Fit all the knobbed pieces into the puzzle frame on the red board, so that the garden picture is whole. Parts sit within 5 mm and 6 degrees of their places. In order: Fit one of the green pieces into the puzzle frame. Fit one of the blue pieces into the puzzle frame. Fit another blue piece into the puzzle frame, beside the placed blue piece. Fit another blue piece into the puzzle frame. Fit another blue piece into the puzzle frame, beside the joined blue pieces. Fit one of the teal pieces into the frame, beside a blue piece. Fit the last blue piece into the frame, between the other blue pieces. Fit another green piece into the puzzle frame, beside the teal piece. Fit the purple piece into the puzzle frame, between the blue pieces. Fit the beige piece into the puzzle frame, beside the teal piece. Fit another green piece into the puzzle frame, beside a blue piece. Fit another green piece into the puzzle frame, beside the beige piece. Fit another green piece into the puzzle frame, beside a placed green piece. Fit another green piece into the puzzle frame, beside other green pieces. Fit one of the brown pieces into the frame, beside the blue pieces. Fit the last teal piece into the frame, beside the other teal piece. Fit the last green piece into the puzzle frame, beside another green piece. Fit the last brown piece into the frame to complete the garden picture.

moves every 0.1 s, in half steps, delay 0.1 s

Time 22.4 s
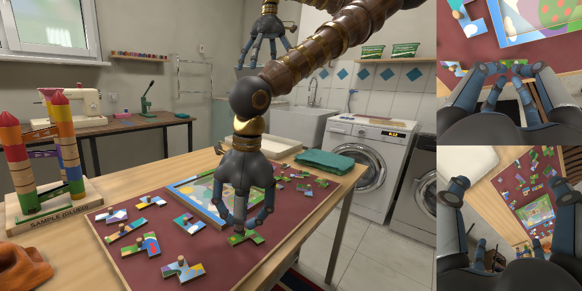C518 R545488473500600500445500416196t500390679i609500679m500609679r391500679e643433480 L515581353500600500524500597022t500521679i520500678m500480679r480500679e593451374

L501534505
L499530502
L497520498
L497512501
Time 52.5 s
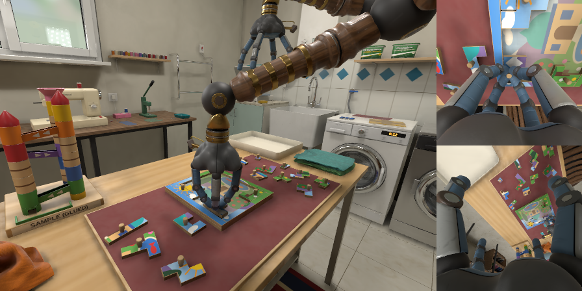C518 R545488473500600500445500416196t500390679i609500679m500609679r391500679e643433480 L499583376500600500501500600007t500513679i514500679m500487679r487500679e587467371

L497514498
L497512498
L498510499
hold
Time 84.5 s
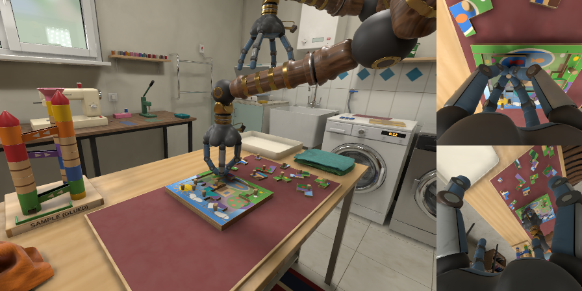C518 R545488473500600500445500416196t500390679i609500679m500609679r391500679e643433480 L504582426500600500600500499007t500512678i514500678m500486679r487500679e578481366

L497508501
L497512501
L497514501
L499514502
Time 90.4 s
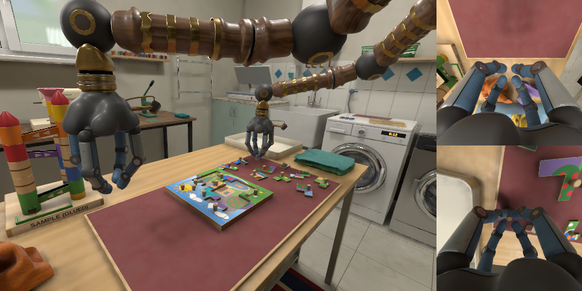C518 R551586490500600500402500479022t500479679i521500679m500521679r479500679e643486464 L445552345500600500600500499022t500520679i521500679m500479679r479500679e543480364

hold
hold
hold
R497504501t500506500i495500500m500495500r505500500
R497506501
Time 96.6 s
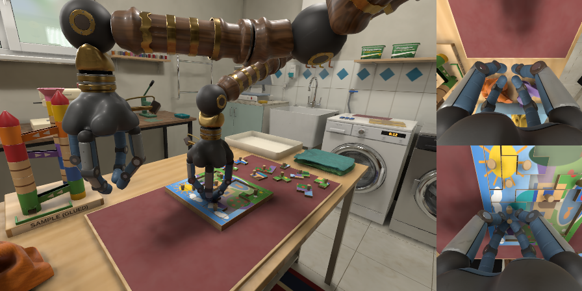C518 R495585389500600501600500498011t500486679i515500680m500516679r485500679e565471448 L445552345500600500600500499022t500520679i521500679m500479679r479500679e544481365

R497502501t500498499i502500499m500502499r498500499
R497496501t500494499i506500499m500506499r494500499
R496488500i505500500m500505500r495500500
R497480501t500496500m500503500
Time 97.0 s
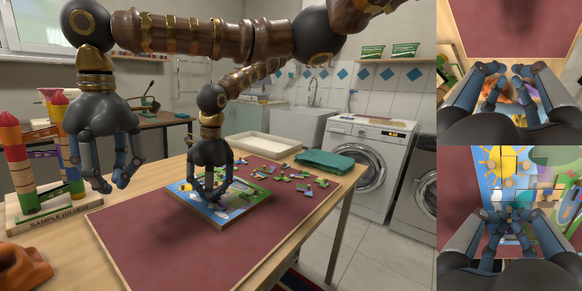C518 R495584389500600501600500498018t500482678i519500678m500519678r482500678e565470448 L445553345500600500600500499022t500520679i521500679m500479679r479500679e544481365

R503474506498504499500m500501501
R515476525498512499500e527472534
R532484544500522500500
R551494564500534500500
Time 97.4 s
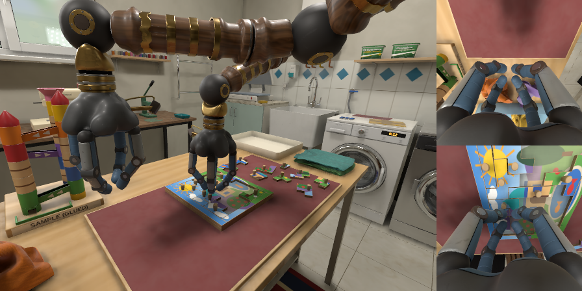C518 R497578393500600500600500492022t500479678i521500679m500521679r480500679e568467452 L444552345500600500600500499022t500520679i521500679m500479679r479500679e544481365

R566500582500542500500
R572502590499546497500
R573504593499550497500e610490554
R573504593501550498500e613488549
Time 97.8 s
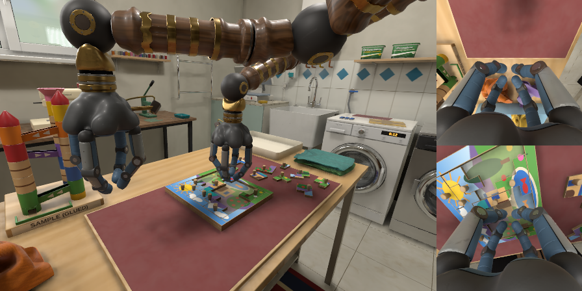C518 R513577411500600500592500460022t500479678i521500679m500521679r480500679e586467464 L445552346500600500600500499022t500520679i521500679m500479679r479500679e544481365

R574504591501548498500e617488542
R571504589501548498500e618488536
R568506586501546498500
R555514569501536498500
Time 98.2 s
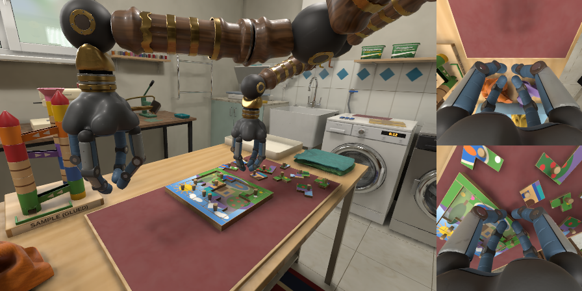C518 R532577434500600500567501426022t500479678i521500679m500521679r480500679e615466473 L445553345500600500600500499022t500520679i521500679m500479679r479500679e544481364

R538522550500526500500
R520530530501514498500
R506536513501506498500
R497534501
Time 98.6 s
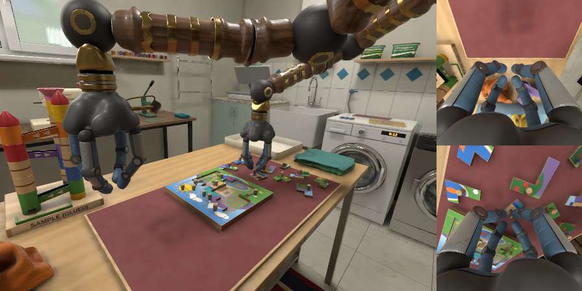C518 R538582441500600500557500418022t500479678i521500679m500521679r480500679e623468473 L445552345500600500600500499022t500520679i521500679m500479679r479500679e543481364

R497530501
R497520501 L497504501
R497510501
hold
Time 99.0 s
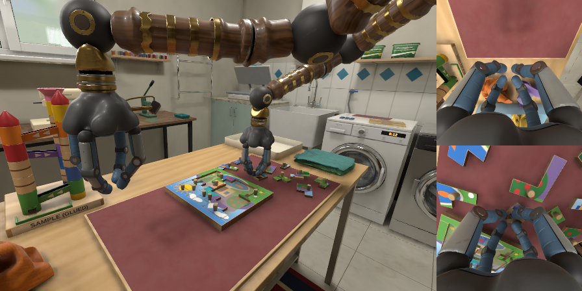C518 R538587441500600500556500417022t500479678i521500679m500521679r480500679e622471472 L445553345500600500600500499022t500520679i521500679m500479679r479500679e544481364

hold
hold
R496506500t500504500i495500500m500494500r505500500
hold
R497506501t500504501i494500500m500494500r505500500
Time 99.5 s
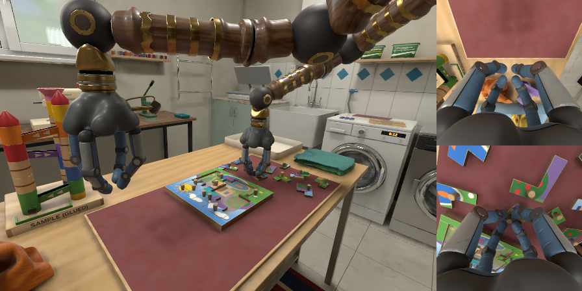C518 R538587441500600500557500418018t500481679i519500679m500519680r481500679e622471472 L445553345500600500600500499022t500520679i521500679m500479679r479500679e544481364

Rt500504500i494500499m500494499r506500499
Rt500505500i494500499m500494499r505500500
Rt500506500i499500500m500499500r501500500
R498500499t500503498i494500497m500494497r505500497
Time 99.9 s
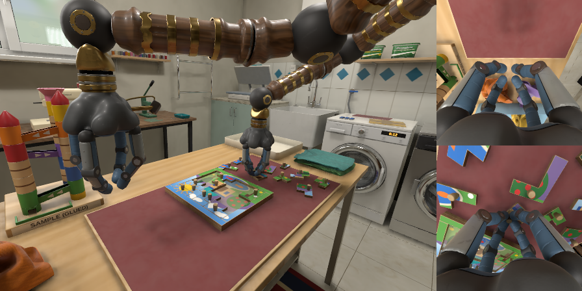C518 R538587441500600500557500418010t500485680i515500680m500514680r486500680e622471472 L445552345500600500600500499022t500520679i521500679m500479679r479500679e544481364

R498494499t500507495i488500493m500488493r511500493
R497480501t500509493i483500490m500482489r516500490
R496464500m500484490
R495456497500506500500i485501491
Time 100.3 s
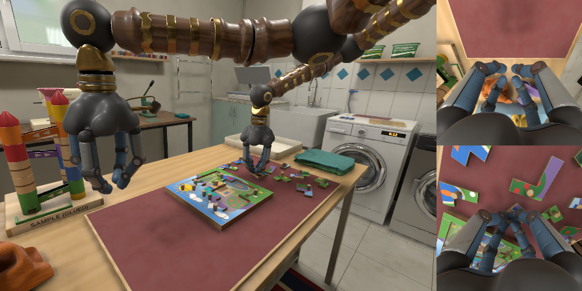C518 R538582441500600501557501418008t500486678i514500679m500513679r487500678e623468473 L445553346500600500600500499022t500520679i521500679m500479679r479500679e544481364

R491456492498518499500r514500492
R484468484498538499500
R476484474501558498500
R470496464501576498500e504538486
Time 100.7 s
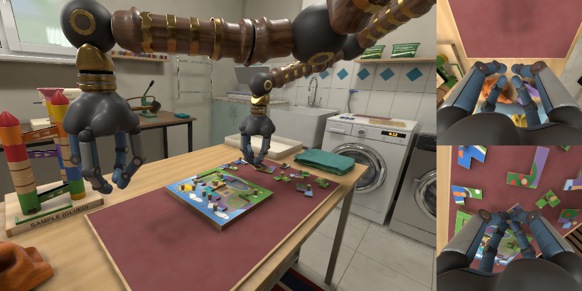C518 R536575439500600500538500407007t500486678i514500679m500513679r487500678e624468473 L445552345500600500600500499022t500520679i521500679m500479679r479500679e544481364

R467502460500586500500e503548479
R466504459500590500500e504558472
R466504459500592500500e502562469
R466504459500592500500e499562465
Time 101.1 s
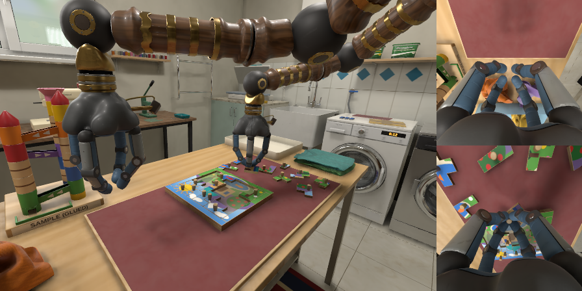C518 R529574430500600500473500404007t500486678i514500679m500513679r487500678e621479468 L445553345500600500600500499022t500520679i521500679m500479679r479500679e544480364

R466504459502592501500e499562462
R466504459502592501500
R464504458500592500500
R464504458500590500500r514502492
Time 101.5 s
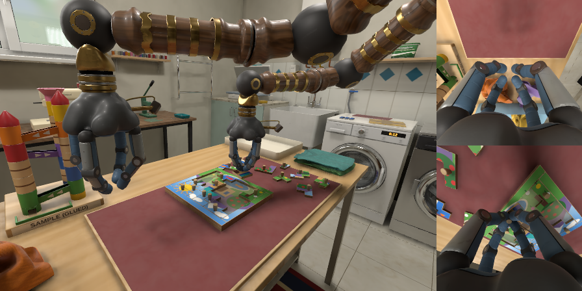C518 R522574419500600500412500453007t500486678i513500679m500513679r487500678e616498455 L445552345500600500600500499022t500520679i521500679m500479679r479500679e544481365

R466504459500590500500
R467504458502592501500e492558442
R466504459502592501500e490554441
R467506460500588500500e490552437
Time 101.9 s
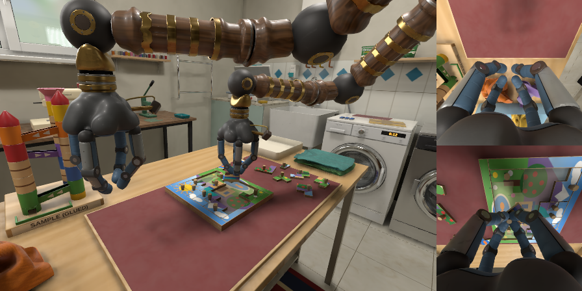C518 R516574411500600500401500513007t500486678i514500679m500513679r487500678e612508445 L445552345500600500600500499022t500520679i521500679m500479679r479500679e544481365

R469508461500584500500e491550435
R474512469502570501500e495540444
R480518479502550501500
R486522488502528501500
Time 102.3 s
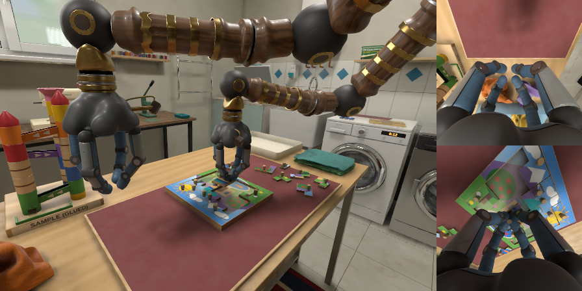C518 R510576404500600500427500568007t500486678i513500679m500513679r487500678e607519430 L445553345500600500600500499022t500520679i521500679m500479679r479500679e544480364

R492526493500512500500
R497528498
R497524501
R497516501
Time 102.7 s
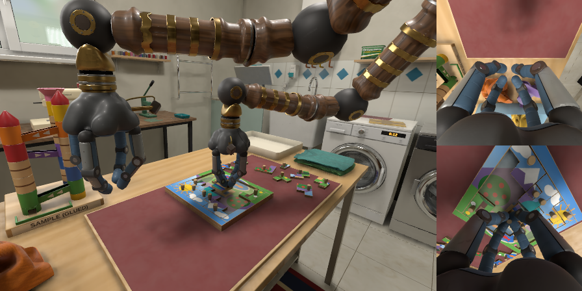C518 R509581403500600500431500572007t500486678i513500679m500513679r487500678e607520428 L445553345500600500600500499022t500520679i521500679m500479679r479500679e544480364

hold
R496506500
hold
hold
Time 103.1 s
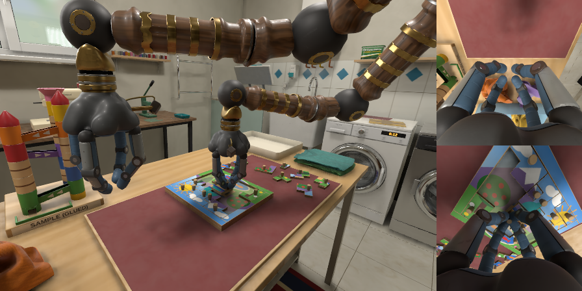C518 R509582403500600500431500572007t500486678i513500679m500513679r487500678e607520427 L445552345500600500600500499022t500520679i521500679m500479679r479500679e544480364

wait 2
R498500499
R498496499
R497490501
R496482500
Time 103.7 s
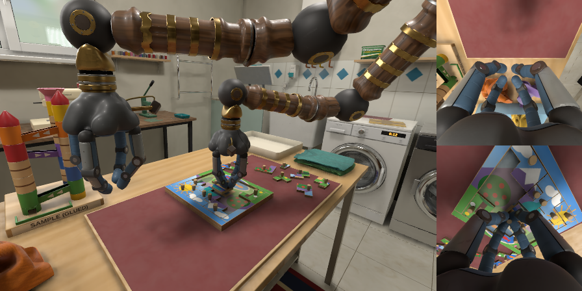C518 R509581403500600500430500572007t500486678i513500679m500513679r487500678e607520427 L445553345500600500600500499022t500520679i521500679m500479679r479500679e544480364

R496476500
R497476501
R497486501500496500500
R497498501501492498500e510498510
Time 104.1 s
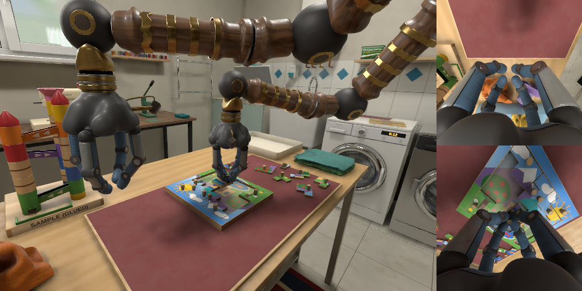C518 R509575403500600500430500572007t500486678i513500679m500513679r487500678e606520428 L445553345500600500600500499022t500520679i521500679m500479679r479500679e544480364

R497508501501492498500e511498509
R496516500500492500500
R497524498500494500500
R498528499
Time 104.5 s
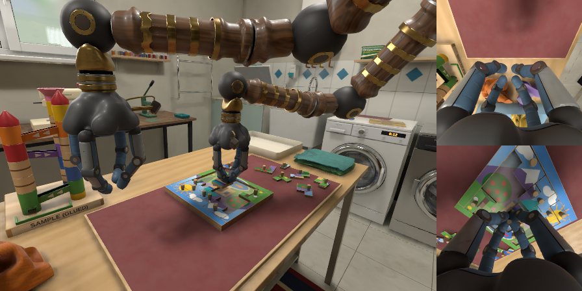C518 R509577403500600500426500567007t500486678i513500679m500513679r487500678e606519430 L445552346500600500600500499022t500520679i521500679m500479679r479500679e544480364

R497528501500498500500
R496524500
R496516500m502485491r514502492
R496510500
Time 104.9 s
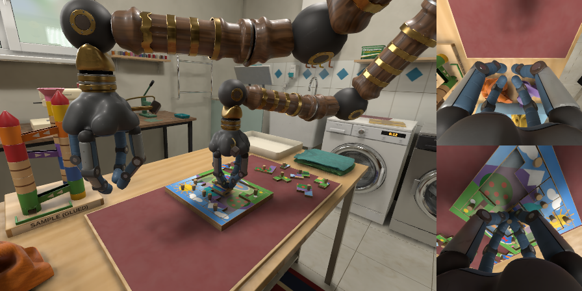C518 R509582403500600500425500566007t500486678i514500679m500513679r487500678e607520429 L445552345500600500600500499022t500520679i521500679m500479679r479500679e544480364

hold
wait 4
R497504501
R497504501500502500500
R497506501
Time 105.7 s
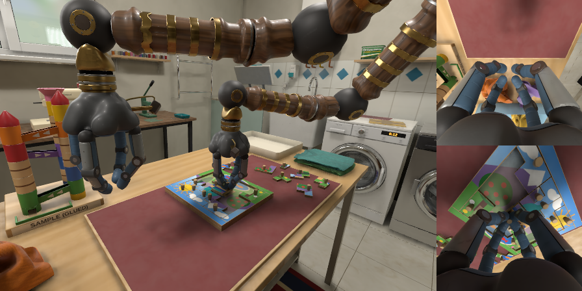C518 R509582403500600500425500566007t500486678i514500679m500513679r487500678e607520428 L445553345500600500600500499022t500520679i521500679m500479679r479500679e544480364

R495508501
R495512501
R496514500
R494514499
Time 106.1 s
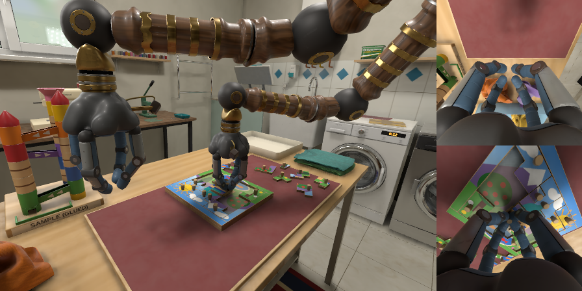C518 R509584403500600500426500567007t500486678i514500679m500513679r487500678e607520428 L445553345500600500600500499022t500520679i521500679m500479679r479500679e544480364

R494512499
R496510500
R496508500
hold
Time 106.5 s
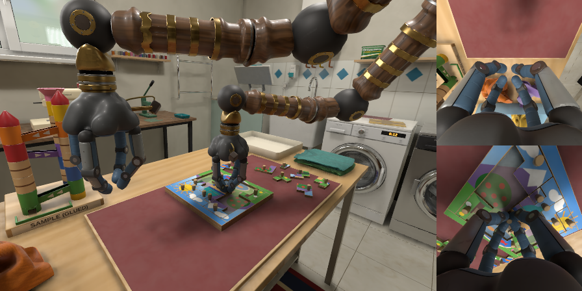C518 R509585403500600500426500567007t500486678i514500679m500513679r487500678e607520427 L445553345500600500600500499022t500520679i521500679m500479679r479500679e544480364

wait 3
R497504501t500505497i490501494m500490494r509502494
Rt500501500i498500499m500498499r502500499
Rt500499500i501500500m500501500r499500500
Rt500499500i501500500m500501500r499500500
Rt500498500i502500500m500502500r498500500
R496502500t500498500i502500500m500502500r498500500
R496496500t500495500i506500500m500506500r495500500
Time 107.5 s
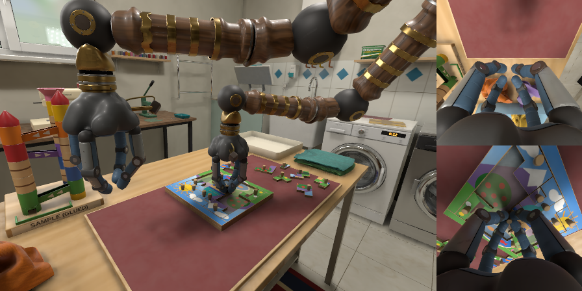C518 R509585403500600500426500567013t500484679i516500679m500516679r484500679e607520427 L445553345500600500600500499022t500520679i521500679m500479679r479500679e544480364

R497488501t500496500i505500500e512498507
R500478500i503500500m500504500
R506472501500496500500
R529476505501484498500
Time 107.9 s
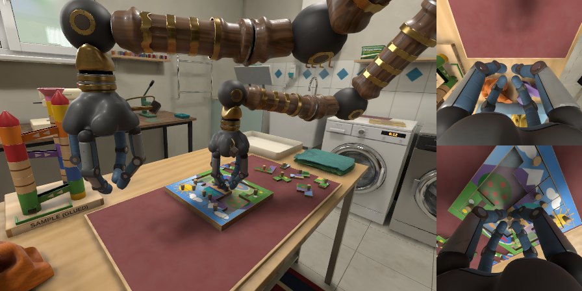C518 R509580403499600500425499566022t500479679i520500679m500521679r480500679e607519429 L445553345500600500600500499022t500520679i521500679m500479679r479500679e544480364

R553482508501474498500e560496528
R576492509498464499500e577474559
R591500511498458499500e591462567
R604504516499452497500e604460560
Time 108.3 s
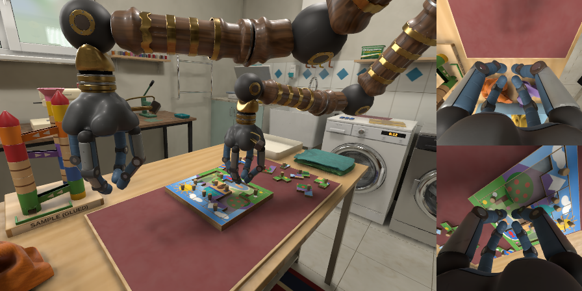C518 R523577405499600501412498548022t500479679i520500679m500521679r480500679e617517436 L445552345500600500600500499022t500520679i521500679m500479679r479500679e544481365

R618504515499444497500e615452557
R627504516498440496500e623438560
R630504515499440495500e621424559
R627504516499440495500e616412556
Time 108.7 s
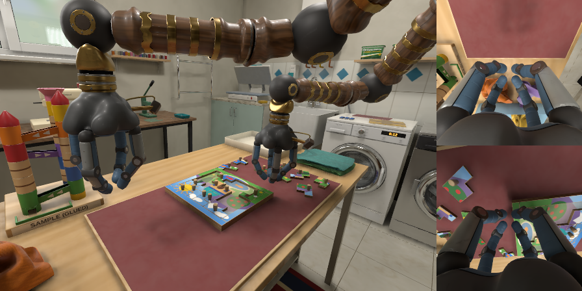C518 R549577409498600501400498508022t500479679i520500679m500521679r480500679e639506449 L445552345500600500600500499022t500520679i521500679m500479679r479500679e544480364

R625504515498442496500e610404550
R610508513498448496500e606420529
R586516511499460497500e588444507
R553526508499474497500
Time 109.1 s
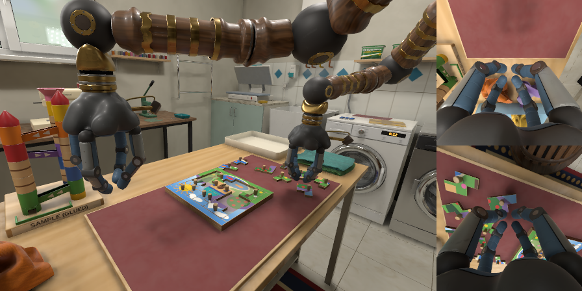C518 R577579412499600501407499464022t500479679i520500679m500521679r480500679e665486459 L445552346500600500600500499022t500520679i521500679m500479679r479500679e543480364

R526534503499488497500
R506536501499496497500
R499532502
R497524501
